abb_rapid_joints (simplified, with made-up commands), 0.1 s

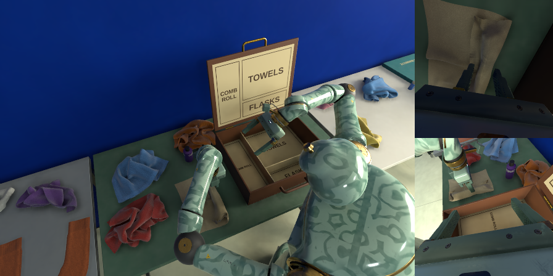R joints 126 75 -84 141 -103 63 6, 464 -163 201, 50 59 -64, 76 -65 0, 110. L joints 101 14 -75 91 127 -127 86, 543 23 53, 2 -2 -100, -56 -83 0, 41. Torso joints 157. Base. Camera 252 423 924, 39 -53 -75, -84 -55 -5
T_ROB_R: MoveAbsJ [126.3,75.2,-83.8,141.2,-103.0,62.8,5.8], v10, fine, tool0;
T_ROB_R: g_MoveTo 109.9;
T_ROB_L: MoveAbsJ [100.6,14.2,-75.2,91.1,127.2,-127.3,85.8], v10, fine, tool0;
T_ROB_L: g_MoveTo 40.6;
Set_torso [157.2];
Set_base [0.0,0.0,0.0];

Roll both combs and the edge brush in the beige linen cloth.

T_ROB_R: MoveAbsJ [126.3,75.2,-83.8,141.2,-103.0,62.9,5.8], v10, fine, tool0;
T_ROB_L: MoveAbsJ [98.9,15.1,-72.6,89.3,123.9,-127.2,82.2], v150, fine, tool0;
T_ROB_L: g_MoveTo 38.9;
